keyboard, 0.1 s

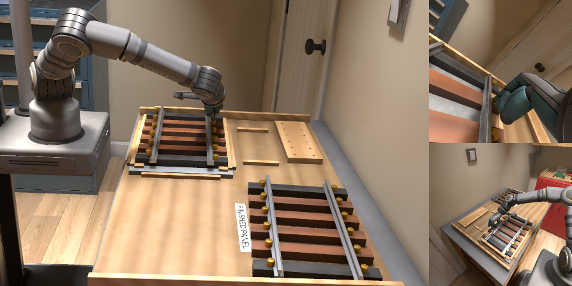R 27 508 1288, 2 96 29, 31 -28 91, 0, tips 18 37 67, 14 43 105, 5 37 63. Base. Camera 578, 2 41 91, 100 -6 0

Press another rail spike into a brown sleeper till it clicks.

> r9 w1
